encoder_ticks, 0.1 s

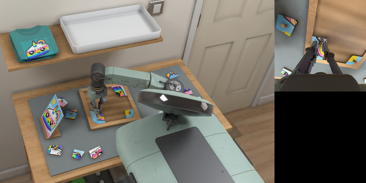R joints 46 97 -78 112 -79 99 -120, 667 83 69, 0 0 -100, 13 -99 0, 20. Torso joints 582. Base. Camera -504 512 1463, 62 -34 -71, -40 -91 9
2569,3153,1166,3318,1152,3174,680,20,582,0,0,2048

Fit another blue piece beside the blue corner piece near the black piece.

2611,3189,1153,3303,1178,3151,654,60,582,0,0,2048
